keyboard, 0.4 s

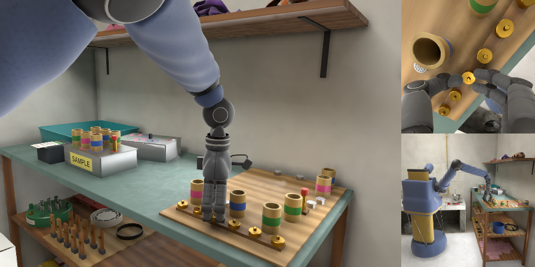R 45 345 678, 0 100 0, -15 0 -99, 19, tips 0 -21 159, 15 20 160, -15 20 160. Base. Camera 372, 0 19 98, 100 -2 0

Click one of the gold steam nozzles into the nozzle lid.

> a3 r18 w6 x15
